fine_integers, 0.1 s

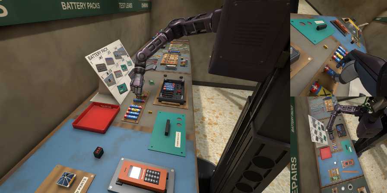R 436 -23 851, 0 0 -100, -25 97 0, 10, tips 13 23 104, 13 56 105, 5 36 62, -8 33 55, -18 33 50. Base. Camera 98 540 1266, 40 -74 -54, -88 -47 -1
43617,-2349,85141,3905,-31124,30,1010,1262,2326,10429,1302,5553,10510,541,3639,6215,-818,3324,5519,-1754,3304,4994,0,0,0

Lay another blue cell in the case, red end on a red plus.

43950,-1846,84316,3901,-31191,-2,988,1266,2326,10432,1305,5544,10498,536,3571,6165,-823,3295,5472,-1777,3351,4949,5,-5,0
